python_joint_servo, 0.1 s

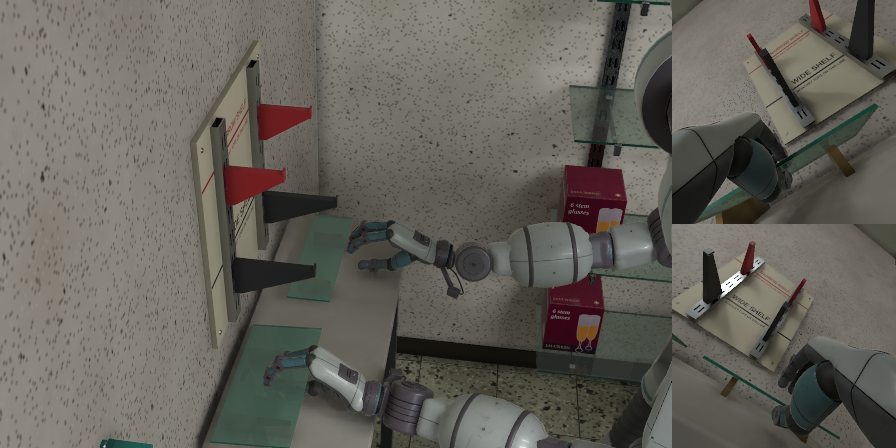R joints -5 23 -5 99 49 19 -27, 623 -326 51, 89 0 -46, 46 0 89, 30, tips 22 33 153, 30 84 155, 6 83 155. L joints 10 8 -23 88 65 27 -58, 716 89 43, 90 1 -44, -44 -1 -90, 4, tips 22 -49 151, 30 -73 154, 6 -74 154. Torso joints 562. Base. Camera 383 1303 1256, 15 -81 -56, -98 -18 0
right.servo_j([-0.089, 0.408, -0.094, 1.728, 0.852, 0.331, -0.477])
right.gripper.move(0.030)
right.move_thumb(0.022, 0.033, 0.153)
right.move_index(0.030, 0.084, 0.155)
right.move_middle(0.006, 0.083, 0.155)
left.servo_j([0.176, 0.144, -0.393, 1.531, 1.132, 0.469, -1.006])
left.gripper.move(0.004)
left.move_thumb(0.022, -0.049, 0.151)
left.move_index(0.030, -0.073, 0.154)
left.move_middle(0.006, -0.074, 0.154)
torso.move(0.562)
base.move(0.000, 0.000, 0.000)

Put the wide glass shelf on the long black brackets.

right.servo_j([-0.090, 0.408, -0.093, 1.729, 0.852, 0.331, -0.477])
right.gripper.move(0.031)
right.move_thumb(0.022, 0.032, 0.153)
right.move_middle(0.006, 0.084, 0.154)
left.servo_j([0.176, 0.159, -0.409, 1.539, 1.114, 0.498, -0.977])
left.gripper.move(0.000)
left.move_thumb(0.024, -0.067, 0.144)
left.move_index(0.029, -0.054, 0.147)
left.move_middle(0.007, -0.065, 0.150)
